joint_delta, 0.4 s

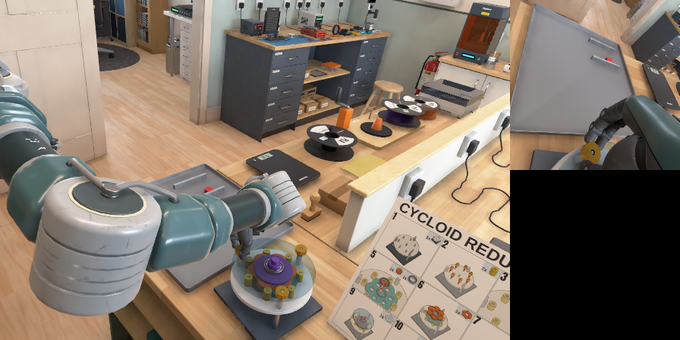R joints 80 94 -98 103 -59 53 113, 396 -382 120, -1 0 -100, 50 87 -1, 18, tips 15 29 124, 23 62 124, 6 62 125, -10 42 56, -22 42 51. Torso joints 769. Base. Camera -46 -775 659, 65 56 -51, 70 -70 12

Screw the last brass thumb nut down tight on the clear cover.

R500477505469525554414504t500498500i500503500m500503500r500499500l501500500 B500500500
